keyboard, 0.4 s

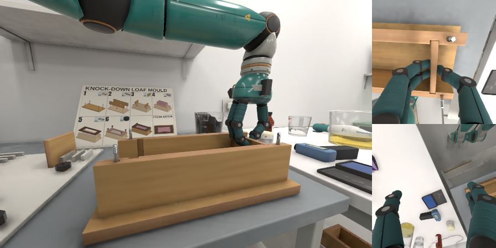R 392 -84 76, 1 100 0, -99 1 13, 126, tips 0 -75 146, 12 74 147, -12 74 147. L 146 82 288, -5 100 -2, 97 6 25, 6, tips 0 11 145, 12 -12 146, -12 -11 146. Base. Head 7 9. Camera 173, 0 15 99, 100 0 0

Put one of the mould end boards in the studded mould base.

L> f1 z7 thumb 0 25 11 index 0 -22 9 middle 0 -24 10
